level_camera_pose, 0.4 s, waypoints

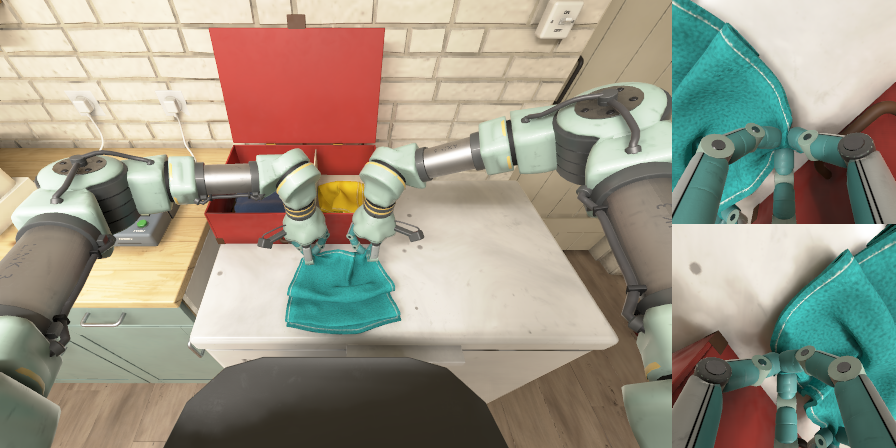R 73 553 404, -7 100 2, -83 -4 -56, 2, tips 0 -9 143, 7 -2 141, -7 7 143. L -60 554 399, 6 100 2, -91 4 41, 5, tips 0 11 144, 9 -5 143, -9 -5 143. Base. Head 0 48. Camera 601, 0 75 66, 100 0 0
R518638351493600502417496444002t500500500i500500500m500500500 L485639350506600502409504541005t500500500i500500500m500500500 B500500500 E500500

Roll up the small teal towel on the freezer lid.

R522622347488599507411493455013t500517489i477493484m522484482 L480622346512599508407508537013t500481489i475514480m525514480
